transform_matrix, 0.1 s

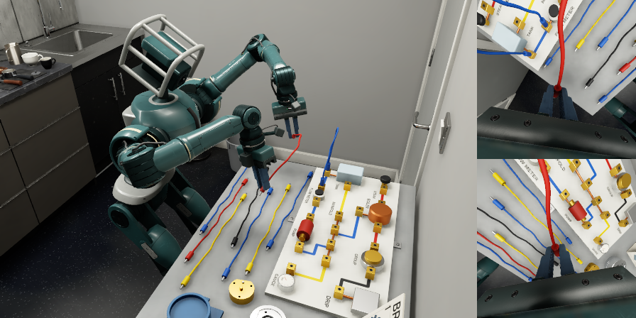R 467 -205 157, 27 -6 -96, 84 -48 27, 12. L 468 111 157, 21 1 -98, -91 -37 -20, 12. Base. Camera 756 -1089 844, -32 78 -54, 93 37 -2
right matrix: 0.474 0.838 0.270 0.467 0.878 -0.475 -0.064 -0.205 0.074 0.267 -0.961 0.157; gripper: 0.012
left matrix: 0.363 -0.908 0.209 0.468 -0.929 -0.370 0.005 0.111 0.073 -0.196 -0.978 0.157; gripper: 0.012
base: 0.000 0.000 0.000

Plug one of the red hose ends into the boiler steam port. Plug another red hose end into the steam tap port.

right matrix: 0.534 0.774 0.342 0.491 0.821 -0.571 0.011 -0.175 0.204 0.275 -0.940 0.168; gripper: 0.000
left matrix: 0.406 -0.873 0.270 0.493 -0.891 -0.444 -0.094 0.129 0.202 -0.202 -0.958 0.168; gripper: 0.000
